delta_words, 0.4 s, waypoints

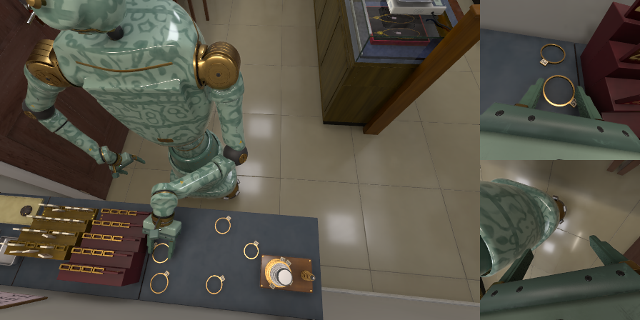R -634 1104 448, 24 97 8, -87 25 -43, 110. L -298 784 9, -19 64 -74, -97 -1 24, 61. Base. Camera 1650, -3 92 40, 100 4 0

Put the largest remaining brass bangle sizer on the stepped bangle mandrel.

R right 0 L right 1 up 8 tipaway 0 close 6 B500500500
